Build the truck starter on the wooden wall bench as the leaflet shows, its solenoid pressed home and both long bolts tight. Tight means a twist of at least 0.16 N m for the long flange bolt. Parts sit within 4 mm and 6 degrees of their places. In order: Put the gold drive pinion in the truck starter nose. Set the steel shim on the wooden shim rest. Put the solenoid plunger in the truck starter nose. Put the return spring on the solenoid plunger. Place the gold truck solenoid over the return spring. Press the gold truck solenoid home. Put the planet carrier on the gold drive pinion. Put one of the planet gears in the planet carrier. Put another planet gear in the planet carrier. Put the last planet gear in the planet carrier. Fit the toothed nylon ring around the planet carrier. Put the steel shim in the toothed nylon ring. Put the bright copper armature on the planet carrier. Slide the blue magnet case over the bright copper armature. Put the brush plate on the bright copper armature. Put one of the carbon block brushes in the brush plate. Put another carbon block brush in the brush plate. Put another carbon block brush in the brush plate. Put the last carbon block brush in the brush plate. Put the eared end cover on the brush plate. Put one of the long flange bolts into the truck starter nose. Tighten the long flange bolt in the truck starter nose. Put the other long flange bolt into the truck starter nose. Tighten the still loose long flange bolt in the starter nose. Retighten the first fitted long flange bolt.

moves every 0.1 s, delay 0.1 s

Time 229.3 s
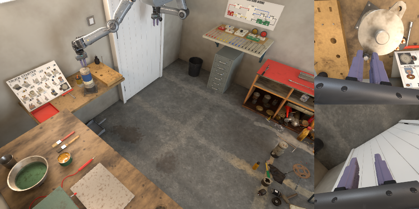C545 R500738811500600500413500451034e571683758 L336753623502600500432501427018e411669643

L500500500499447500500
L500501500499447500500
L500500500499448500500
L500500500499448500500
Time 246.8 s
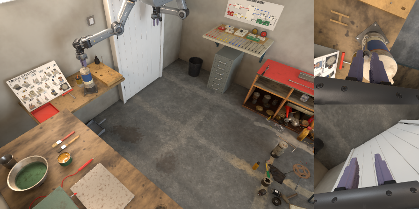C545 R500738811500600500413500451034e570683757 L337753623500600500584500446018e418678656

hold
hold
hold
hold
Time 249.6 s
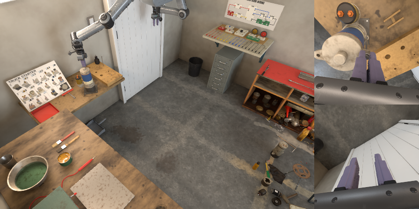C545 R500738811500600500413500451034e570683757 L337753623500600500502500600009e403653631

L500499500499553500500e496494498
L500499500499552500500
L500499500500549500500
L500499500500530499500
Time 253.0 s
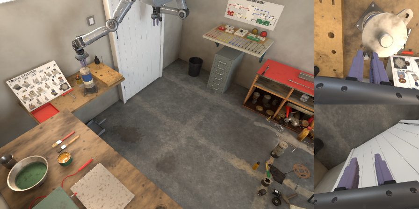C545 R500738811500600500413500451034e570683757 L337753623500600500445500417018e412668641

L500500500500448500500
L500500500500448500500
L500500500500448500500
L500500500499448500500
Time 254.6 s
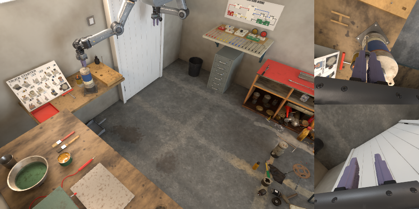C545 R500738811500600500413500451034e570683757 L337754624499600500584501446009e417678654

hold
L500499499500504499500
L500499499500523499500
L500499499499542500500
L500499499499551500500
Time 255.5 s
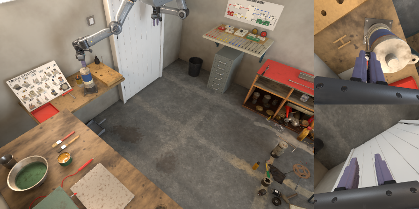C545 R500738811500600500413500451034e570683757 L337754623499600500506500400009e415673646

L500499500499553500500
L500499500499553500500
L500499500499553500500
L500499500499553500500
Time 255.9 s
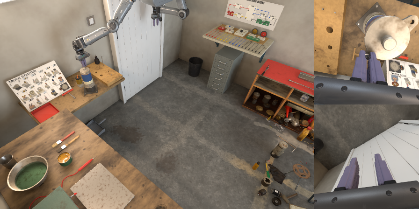C545 R500738811500600500413500451034e570683757 L337754623499600500432500427009e411666639

L500499500500553499500
L500499500500553499500
L500499500499552500500
L500499500500552500500e497493495
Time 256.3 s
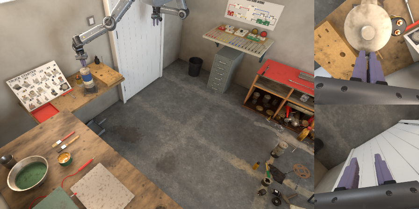C545 R500738811500600500413500451034e570683757 L337754623500600500400500509009e406658634

L501499500500553500500
L501499500500553500500
L501499500500552500500
L501499500499552500500
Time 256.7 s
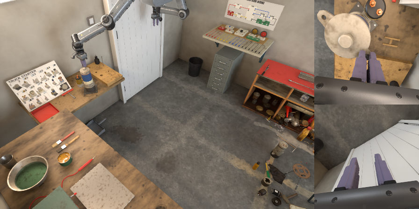C545 R500738811500600500413500451034e571683758 L336754623499600500430500571009e405656633

L501499500499553500500
L501499500500553499500
L501499500500552499500
L501499500499552500500e497495498
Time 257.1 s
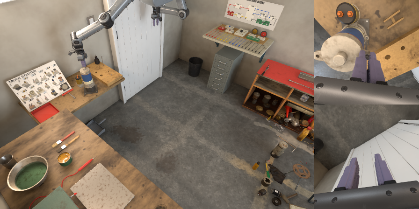C545 R500738811500600500413500451034e571683758 L336754623500600500512500599009e402651631

L501499500499553500500
L501499500499553499500
L501499500500549499500
L501499499500530500500
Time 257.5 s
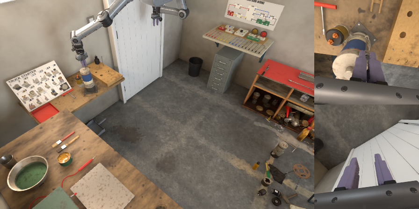C545 R500738811500600500413500451034e570683757 L336754623500600500580500560009e400648630

L501499499500510500500
hold
hold
L501499499500499499510
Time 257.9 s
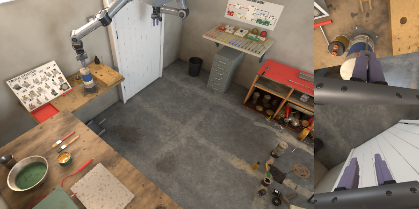C545 R500738811500600500413500451034e570683757 L337754623499600500589501545009e400647630

L501499499500499499509
hold
hold
L499499501500496500500
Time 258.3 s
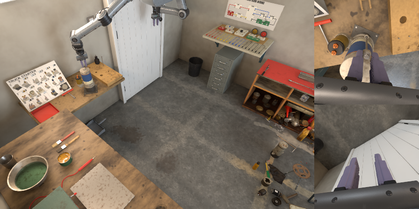C545 R500738811500600500413500451034e570683757 L337754623500600500589500545018e400647630

L499500501500477500500
L500500501500458500500
L500500500500449500500
L500500500500447500500
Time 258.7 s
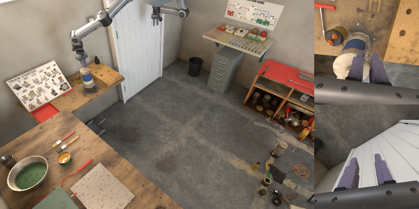C545 R500738811500600500413500451034e570683757 L337753623500600500554500584018e401649631

L500500500500447500500
L500500500500448500500
L500500500500447500500e506510502
L500501500500447500500
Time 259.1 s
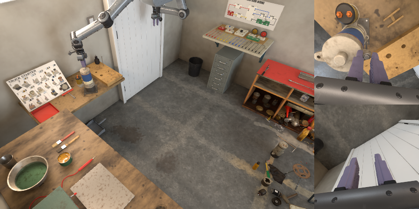C545 R500738811500600500413500451034e570683757 L337753623500600500476500597018e403652632

L500501500500448500500
L499499500499448500500
L500500500500447500500
L501500500500447500500e507511505
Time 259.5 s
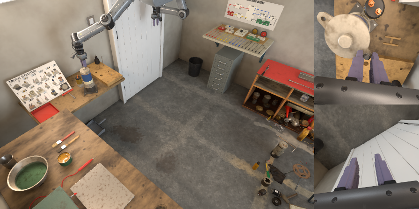C545 R500738811500600500413500451034e571683758 L336753623500600500413500550018e405656633

L501500499500448500500
L500500500500448500500
L499500500500448500500
L499500501500448500500
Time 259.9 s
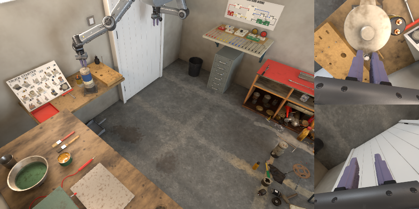C545 R500738811500600500413500451034e570683757 L337753623500600500404500472018e408661635

L500500500500447500500e509515509
L500500500500447500500
L501501500500448500500
L499500500500448500500
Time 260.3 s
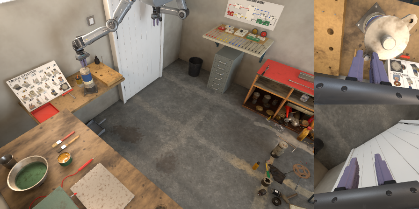C545 R500738811500600500413500451034e571683758 L337753623500600500445500416018e410665638

L500500500500448500500
L500500500500448500500
L500500500500448500500
L500500500499448500500
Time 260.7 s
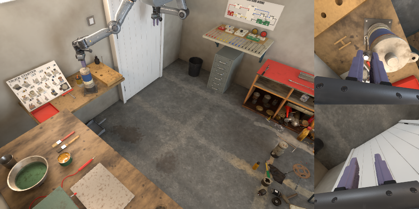C545 R500738811500600500413500451034e571683758 L337753623500600500532500405018e414673646

L500501501499447500500
L500501501500451500500
L500500500500470500500
hold
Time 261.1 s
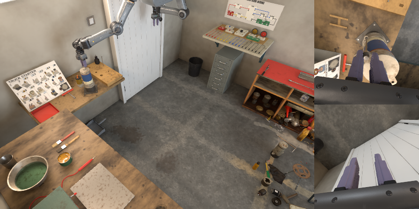C545 R500738811500600500413500451034e571683758 L337754623500600500584500445018e417677653

hold
hold
hold
L499500499500501501482
hold
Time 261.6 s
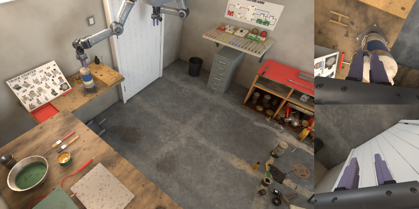C545 R500738811500600500413500451034e570683757 L337753623500600500584500445018e417677653

hold
hold
hold
hold
L501501500500503499500
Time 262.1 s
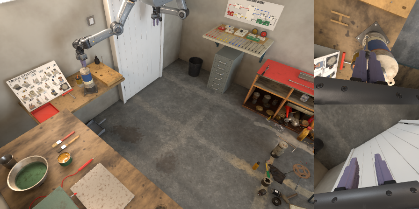C545 R500738811500600500413500451034e570683757 L336753623499600500583501445009e417677653

L500501500500522499500
L500501500499542500500
L501500500499550500500
L501500500499552500500
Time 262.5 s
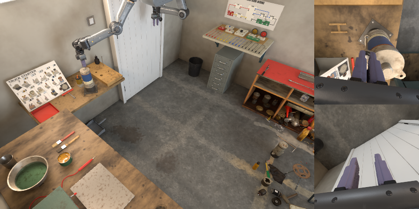C545 R500738811500600500413500451034e570683757 L336753623499600500546500411009e415674648

L501500500499553500500
L501500499499553499500
L501500499499553499500
L501500499500552499500
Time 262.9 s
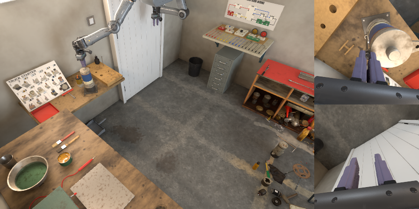C545 R500738811500600500413500451034e570683757 L336754624499600500477500403009e413669642

L501500499500552500500
L501500499499553500500
L501500499499553500500
L500500498499552500500
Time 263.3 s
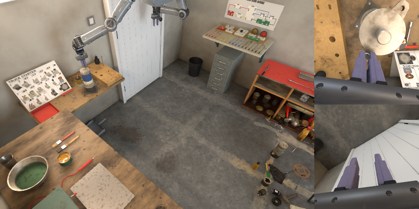C545 R500738811500600500413500451034e570683757 L336754624499600500415500448009e409663637

L500500498499552500500
L500500498499553500500
L500500498499553500500
L500500498499552500500e497494497
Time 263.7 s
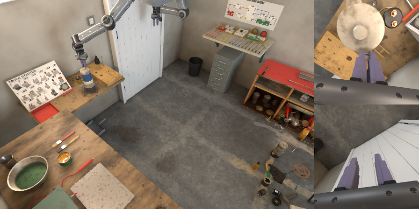C545 R500738811500600500413500451034e570683757 L337754624500600501403500524009e406658634

L499500498499552501500
L499500498499553501500
L499500498499553501500
L499500499499552500500
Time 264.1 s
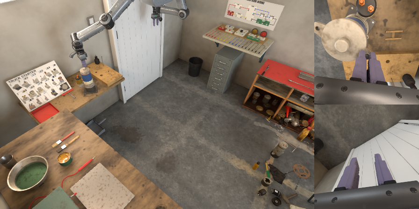C545 R500738811500600500413500451034e571683758 L337754624500600501458499591009e403653632

L499500499499552500500
L499500499499553501500
L499500499499553501500
L499500499500549500500e497494500
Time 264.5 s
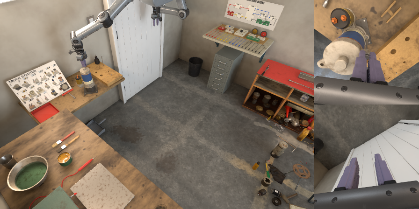C545 R500738811500600500413500451034e571683758 L337754623500600500526500597009e402650631

L499500500500530500500
hold
L499500500500502500500
hold
